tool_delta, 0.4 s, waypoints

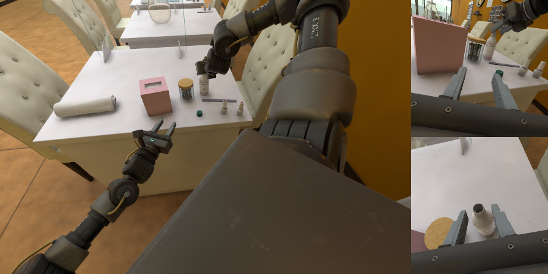R -1 385 706, -21 58 79, 97 0 25, 42. L -152 464 442, 30 0 95, 95 0 -30, 46. Camera 526, 0 78 63, 100 0 0

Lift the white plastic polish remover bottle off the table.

R501499518500500500460 L500500500500500500500
